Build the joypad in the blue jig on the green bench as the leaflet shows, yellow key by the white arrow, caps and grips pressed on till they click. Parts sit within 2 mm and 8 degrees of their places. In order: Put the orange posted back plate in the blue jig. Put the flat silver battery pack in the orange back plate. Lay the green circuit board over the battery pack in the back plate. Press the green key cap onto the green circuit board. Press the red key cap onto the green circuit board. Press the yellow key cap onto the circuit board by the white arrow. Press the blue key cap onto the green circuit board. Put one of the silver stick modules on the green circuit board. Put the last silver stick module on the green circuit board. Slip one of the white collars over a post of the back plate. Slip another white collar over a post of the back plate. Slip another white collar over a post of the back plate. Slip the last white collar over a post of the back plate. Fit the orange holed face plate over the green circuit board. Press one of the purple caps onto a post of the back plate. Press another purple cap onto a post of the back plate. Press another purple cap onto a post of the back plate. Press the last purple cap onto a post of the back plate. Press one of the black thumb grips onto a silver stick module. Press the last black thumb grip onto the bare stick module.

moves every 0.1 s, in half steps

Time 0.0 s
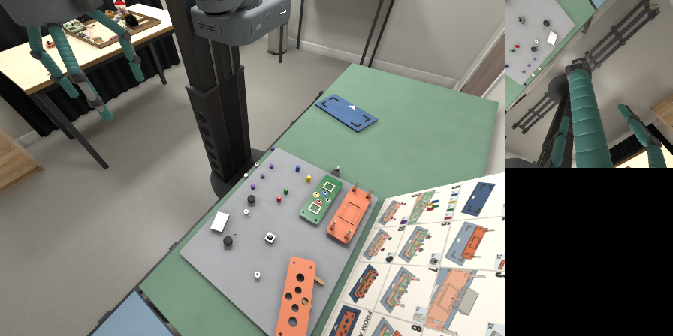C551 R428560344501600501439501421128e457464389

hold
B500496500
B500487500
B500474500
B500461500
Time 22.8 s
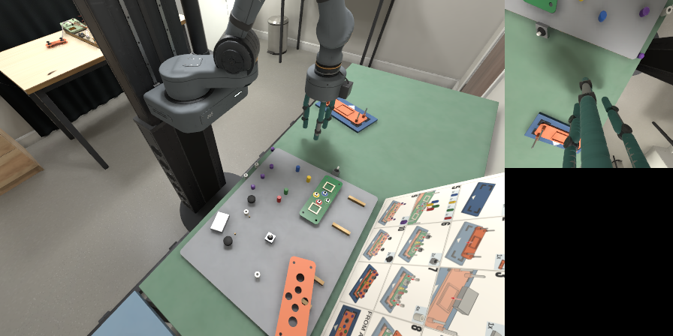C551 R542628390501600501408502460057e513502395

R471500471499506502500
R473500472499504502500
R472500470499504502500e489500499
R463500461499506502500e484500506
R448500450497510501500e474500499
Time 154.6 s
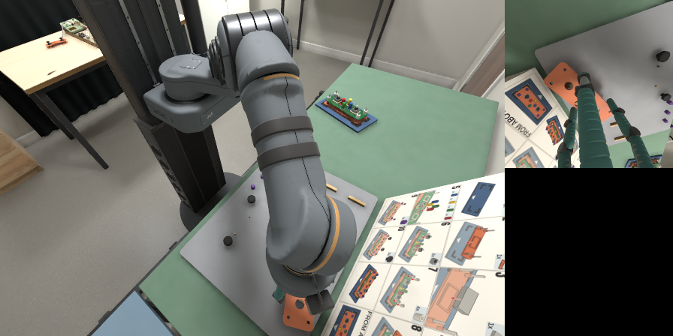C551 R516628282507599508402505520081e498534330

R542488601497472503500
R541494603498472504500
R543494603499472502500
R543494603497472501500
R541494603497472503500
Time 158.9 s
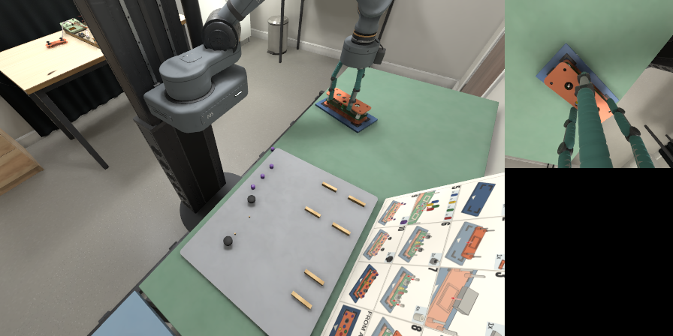C551 R575626427499600499418499443081e526520430

R500510500
R500510500
R500510500
R500508500
hold
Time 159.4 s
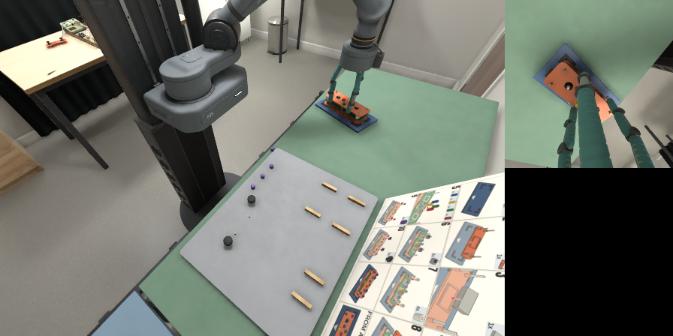C551 R575629427499600500418499443081e527521430

hold
R500502500500500500512
hold
hold
hold
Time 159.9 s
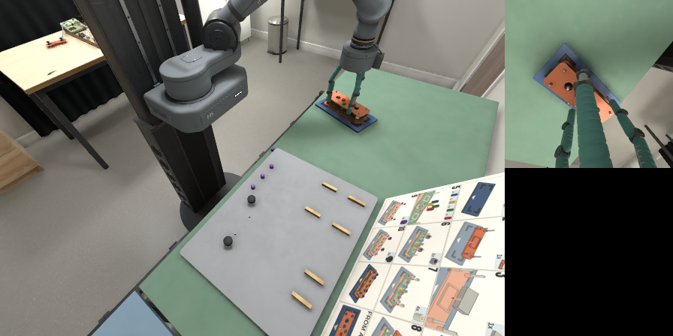C551 R575629427499600500418499443093e527522430

hold
hold
R497478497
R489458491500500500460
R464460468500500500460
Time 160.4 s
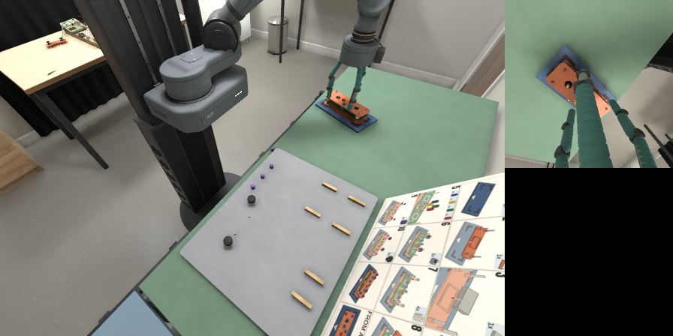C551 R573623425500600500418500443092e525519429

R438476443500500500460
R423492427500500500460
R420502426499500502460
R418508425499500502460
R418508425499500502462e458484467
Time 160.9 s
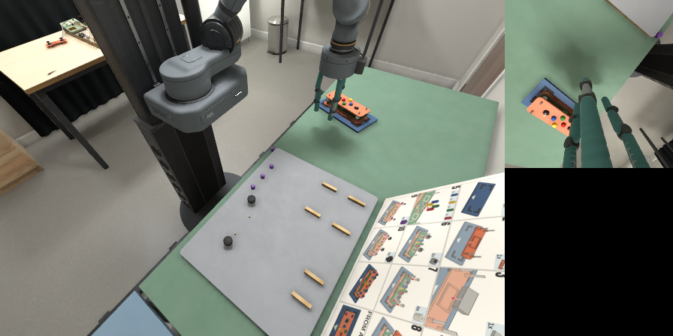C551 R553623406501600500418501443052e512509421

R417508422
R416508424
R419508423501502503500
R419508423
R417508422
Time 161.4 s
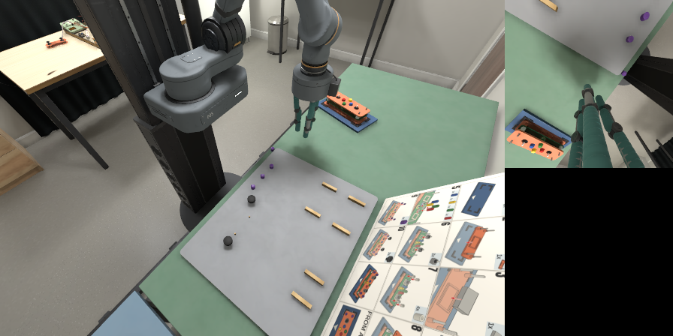C551 R531625386501600501417501444027e502506410

R416506424498500504500
R419508427
R424508430
R435510439e478506461
R448510450
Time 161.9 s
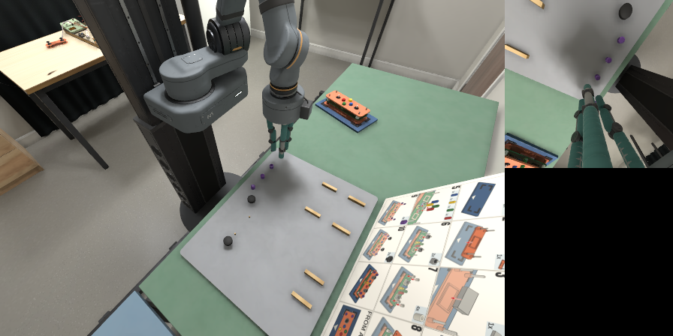C551 R511627368500600501418501443027e495505398

R461514465
R472518474
R485520484
R493520492
hold
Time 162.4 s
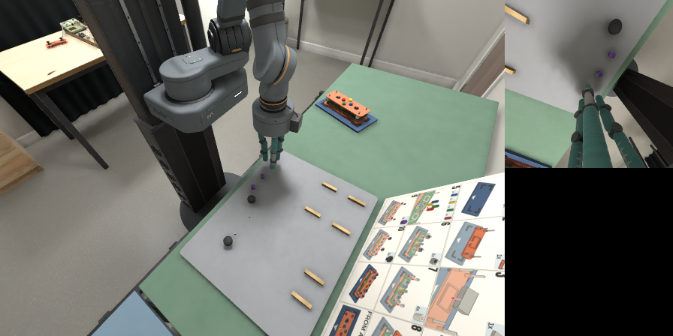C551 R506632363500600501417500444027e494507391

R500504500
hold
hold
hold
R500514500
R500528500498500499500
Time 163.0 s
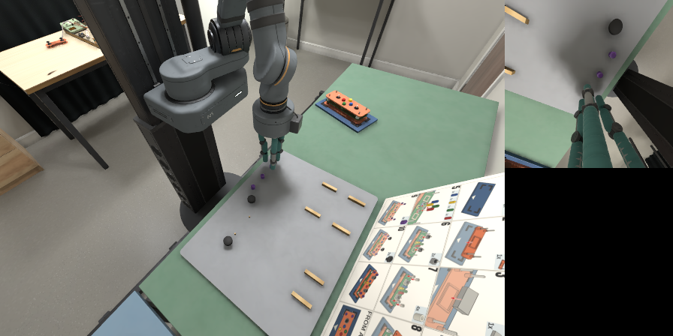C551 R506633363500600501418500443028e494508390

R500528500
R497520501
R497510501
hold
hold
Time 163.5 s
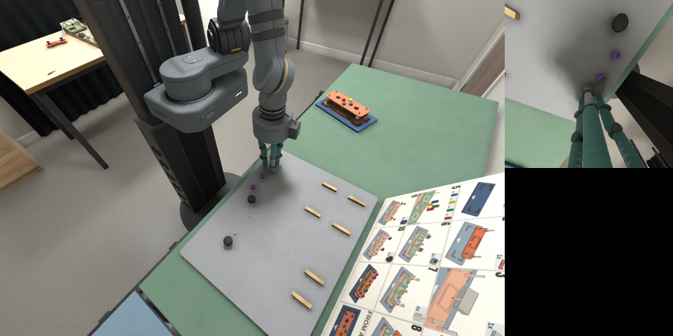C551 R506637363500600500417500444028e495511387

R500500500500500500480
hold
hold
hold
hold
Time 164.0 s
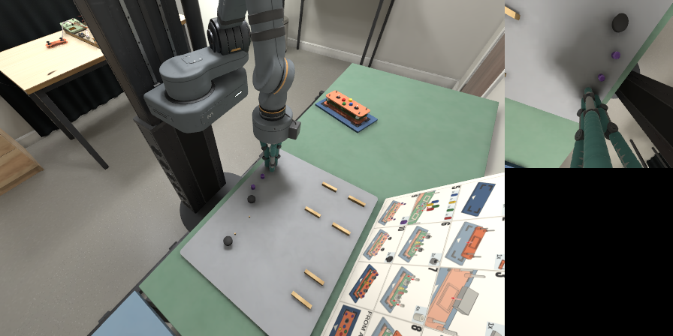C551 R506637363500600500417500444013e495511387

hold
hold
hold
R502476501
R509454504
R535452520
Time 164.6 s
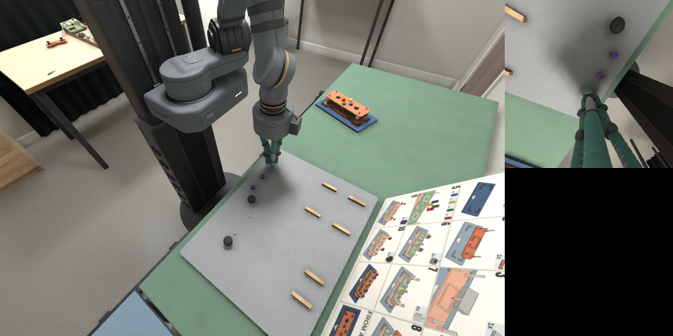C551 R507633363500600500417500444012e494508391

R564460538
R584472552
R593482556
R594488559
R596490560
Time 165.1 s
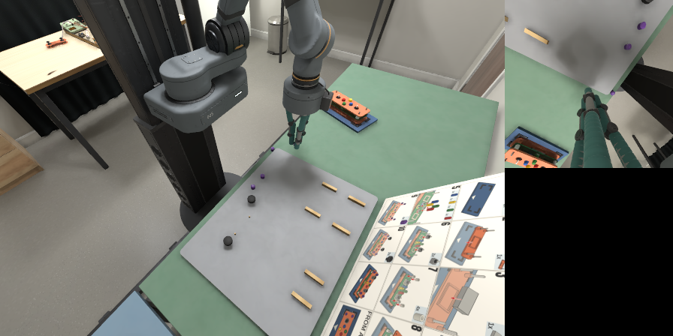C551 R528625376499600499417498444012e502506403

R597490558502498496500
R597490558
R595490557e539520531
R595490557e541524530
R596488560
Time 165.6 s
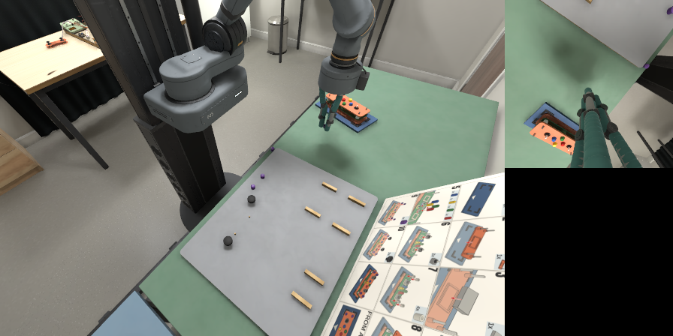C551 R553622392499600500418499443012e513511412

R596488560
R593490556
R588492552
R577496544
R563500536
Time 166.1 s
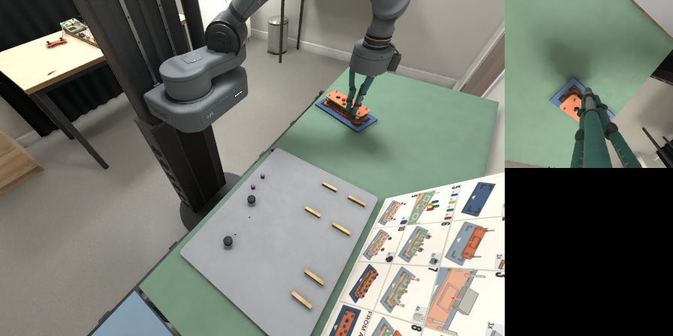C551 R576620406499600499418498443012e527518418

R547506526
R534510518
R519516511
R509520504
R504514502
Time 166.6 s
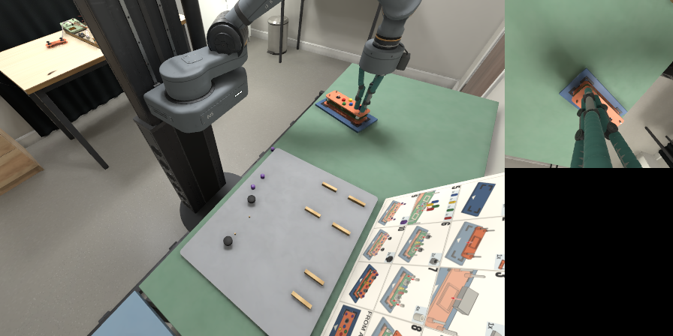C551 R584623411500600500418499443012e533523419

hold
hold
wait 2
R499502497
R499504497
R499506497
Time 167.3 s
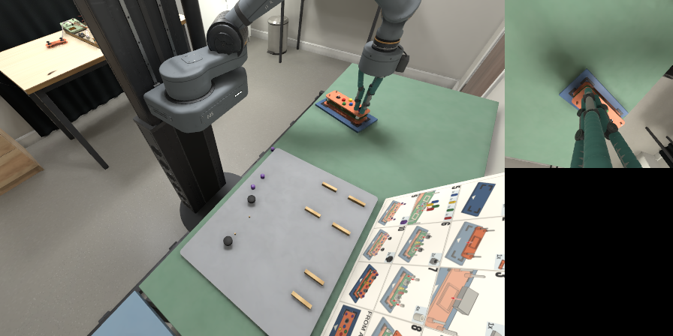C551 R584624411500600500418500443012e533523419

R500506500
R500508500
R500510500
R500510500
R500510500
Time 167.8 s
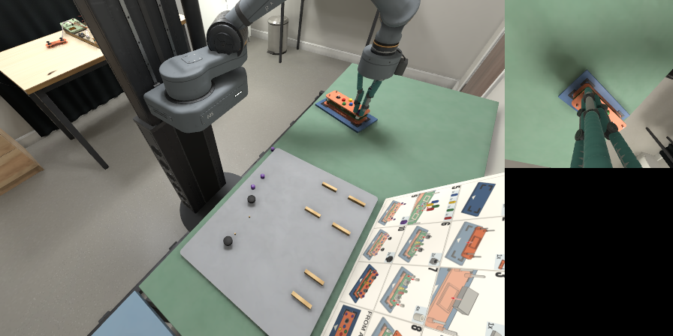C551 R584626411500600500418500443012e533524419

R500512500
R500514500
hold
R499508502
R499504502
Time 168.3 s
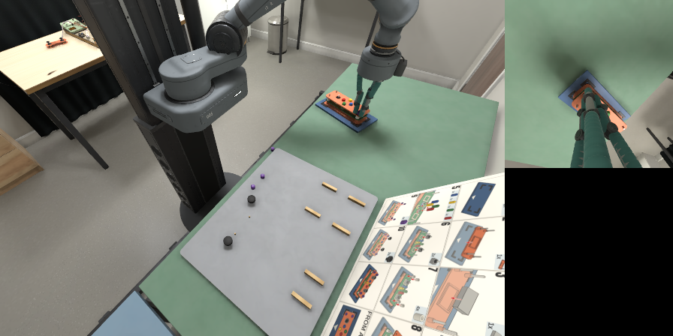C551 R584627410500600500418500443012e534524419

R500500500
R500498500
hold
hold
hold
R500500500500500500510
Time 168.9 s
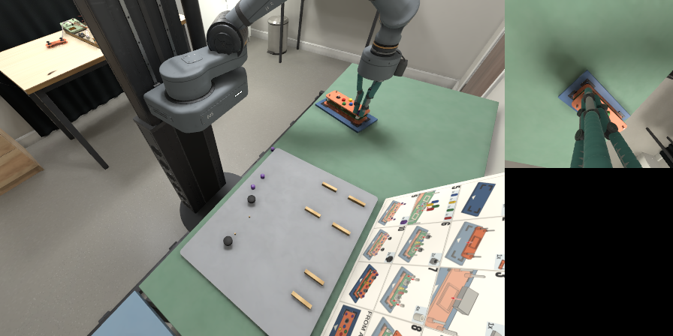C551 R584627410500600500418500443012e534524419

R500500500500500500509
hold
hold
hold
hold
R495478497
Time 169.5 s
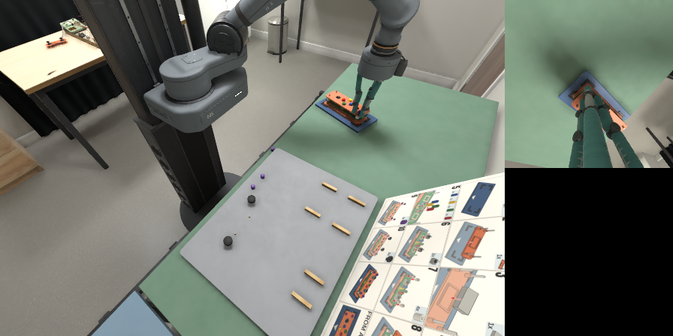C551 R584626410500600500418500443021e534524419

R486460491500500500507
R460462473
R431480455e451466486
R416494444
R410504441
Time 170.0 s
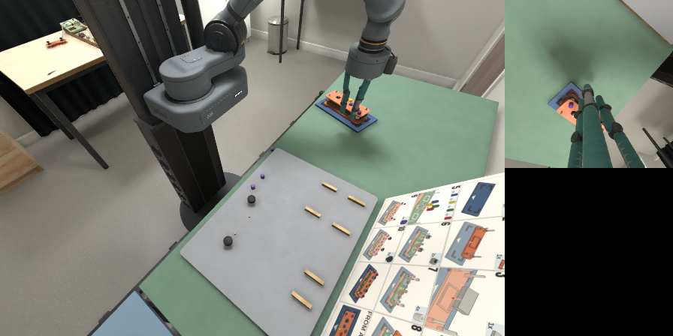C551 R569620400501600500418501443028e523516416

R409508440
R409510440
R407510439
R408508438
R409508438498502504500
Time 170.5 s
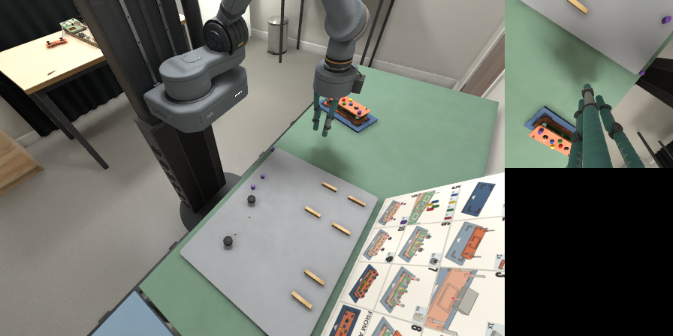C551 R545622384501600500418501443028e510508408

R409508440
R409510440
R409510438e465496466
R408508438e463498465
R409508440e463500465
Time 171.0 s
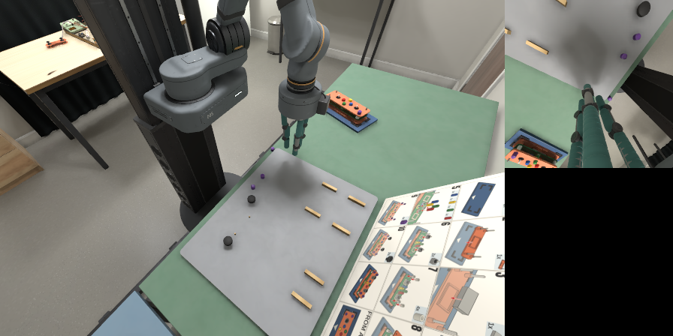C551 R520625368501600500418501443028e499506399

R412508442e467502463
R418510444e474498457
R430510452e479502460
R445512461
R460514473
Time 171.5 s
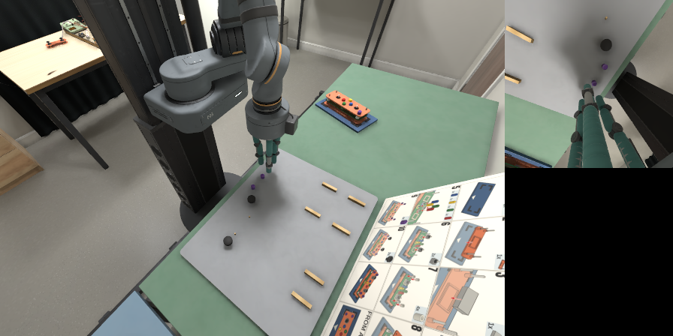C551 R503627356501600500418501443028e491506389

R469516481
R484520488
R494520495
R499514497
hold
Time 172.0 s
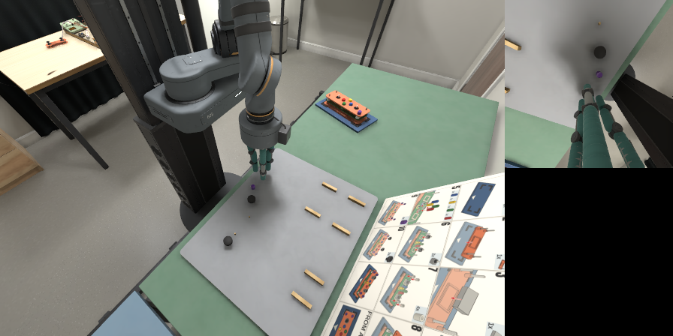C551 R499632354500600500417500444028e491508384

hold
hold
hold
R500514500
R500526500
R500528500
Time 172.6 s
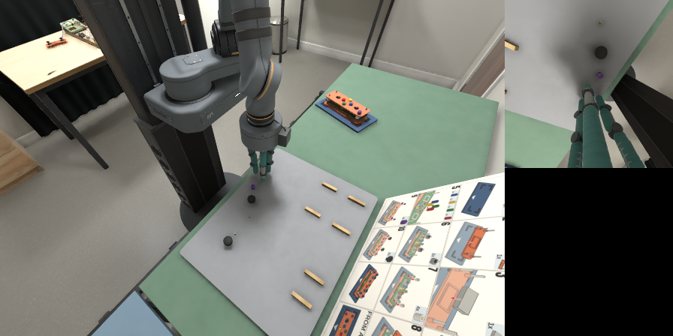C551 R499635353500600500418500443028e491510382

R500520500
R500510500
hold
hold
R500500500500500500479
hold
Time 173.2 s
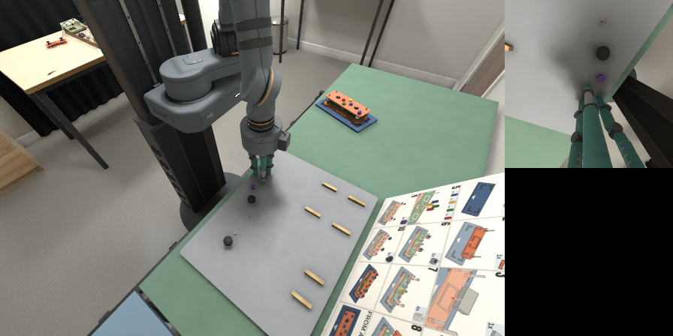C551 R499637353500600500417500444028e492511380

hold
hold
hold
hold
hold
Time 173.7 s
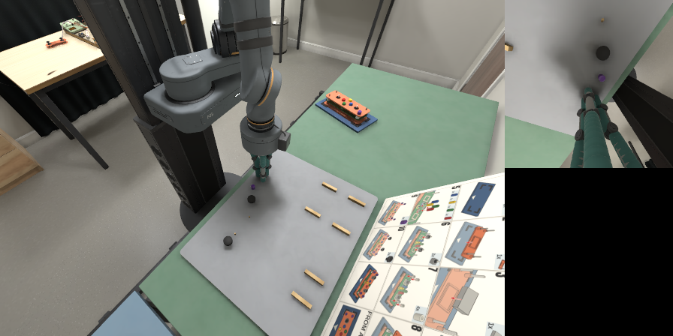C551 R499637353500600500417500444012e492511380

hold
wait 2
R501476503
R507454510
R526450534
R549462562502500501500
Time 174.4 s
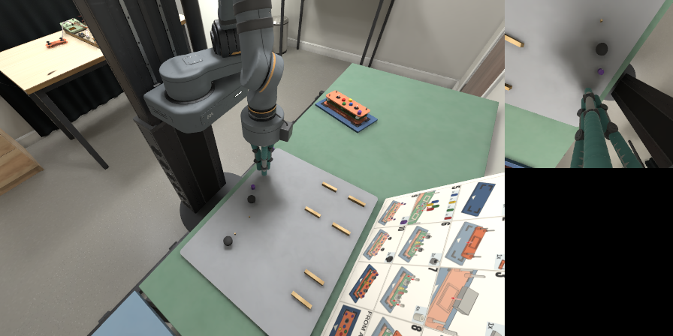C551 R501630356500600500417500444012e491507387

R564474580
R570484587
R571490590
R570492592
R570490592
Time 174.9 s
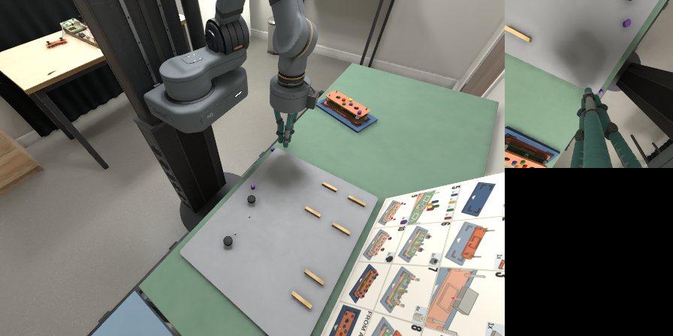C551 R519625379499600499417499444012e497504406

R571490590502498496500
R573490591
R571490590
R573490591e521512549
R573490591e521516549
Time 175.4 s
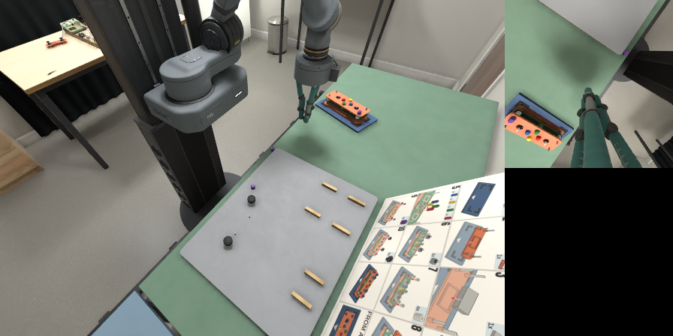C551 R537622403499600499418499443012e502505420

R570490592
R571492590
R570492587
R567492584
R557494572
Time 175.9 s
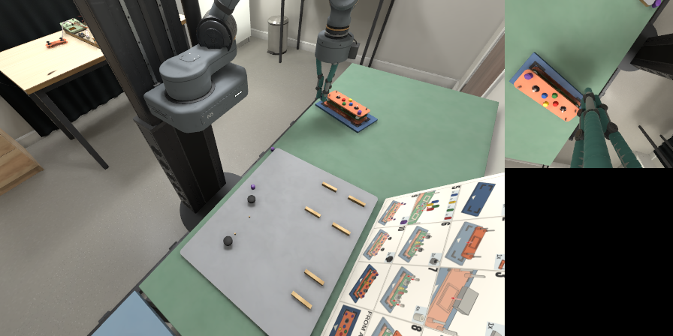C551 R554620425499600499418498443012e510509432

R547498561
R537506544
R528512530503500499500
R517518516
R507520508
